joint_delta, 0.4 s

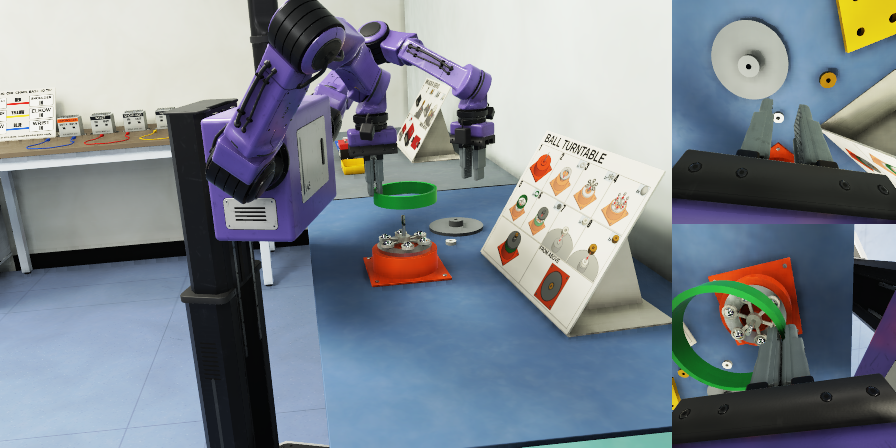R joints 144 23 73 131 -22 -80 6, 260 -19 1049, 1 0 -100, -95 -30 0, 6. L joints 154 48 28 117 -34 -83 -59, 439 261 1011, 0 0 -100, 83 -56 0, 25. Torso joints 730. Base. Camera 533 -1302 1385, -26 92 -30, 97 25 -7

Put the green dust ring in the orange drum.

R449429456530364629524494 L501501499501500500500500 B500500500
